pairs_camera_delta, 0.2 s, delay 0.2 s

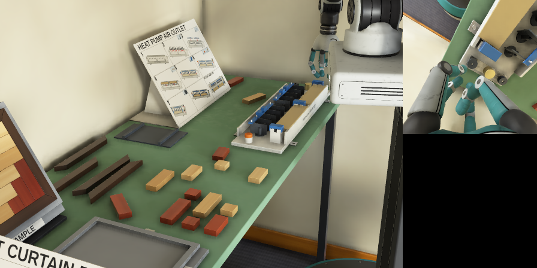R 454 -220 2034, -2 95 31, -66 -24 71, 29, tips 0 -23 147, -20 7 93, 14 18 147, -13 19 146, -22 -6 147. Base. Camera 688, -3 -92 -40

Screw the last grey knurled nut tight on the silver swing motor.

position x=+0 y=-6 z=-3 rotation rx=+0.0 ry=+0.1 rz=+0.0 grip=+14 thumb thumb_x=+0 thumb_y=-8 thumb_z=+0 index index_x=+47 index_y=-15 index_z=+52 middle middle_x=+5 middle_y=+7 middle_z=+0 ring ring_x=-5 ring_y=+6 ring_z=+1 little little_x=-8 little_y=-3 little_z=+0 | base forward=+0 left=+0 turn_left=+0.0
